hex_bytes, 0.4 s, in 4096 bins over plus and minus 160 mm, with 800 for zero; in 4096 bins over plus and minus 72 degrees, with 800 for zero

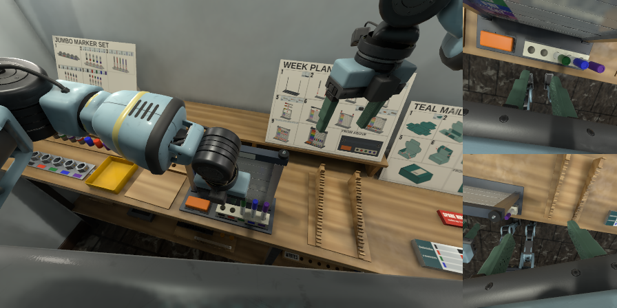R 226 245 305, 0 100 0, 99 0 14, 80. L -14 441 249, 5 98 18, 96 0 -27, 32. Base. Head 4 48. Camera 626, 0 74 67, 100 0 0

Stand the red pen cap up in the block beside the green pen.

80080080080080080046B82A26A7E68087FF80FB63800800800800800
